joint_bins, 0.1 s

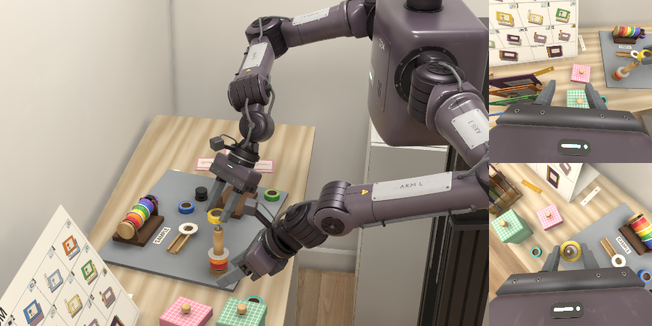R joints 70 21 -88 102 -57 -39 -63, 482 80 170, 43 33 -84, 61 -79 0, 40. L joints 91 101 -115 123 -25 -6 -104, 464 339 207, 64 -30 -71, -44 -90 0, 58. Torso joints 820. Base. Camera 518 1576 1171, -5 -86 -50, -100 6 1

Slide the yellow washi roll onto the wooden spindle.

128 127 128 127 128 128 128 89 128 128 128 128 128 128 128 135 128 128 128 128
